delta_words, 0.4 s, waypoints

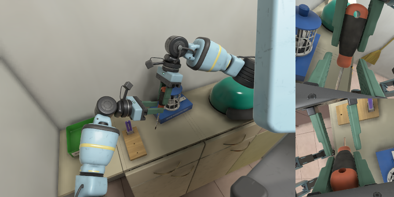R 34 456 449, -24 90 -36, -41 24 88, 31. L 11 481 430, 88 36 31, 41 -24 -88, 44. Base. Camera 690, -4 71 71, 100 6 0

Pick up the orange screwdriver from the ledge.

R left 1 away 4 tipnear 1 cw 5 tipright 2 close 31 L left 35 up 8 near 5 tipaway 0 B500500500
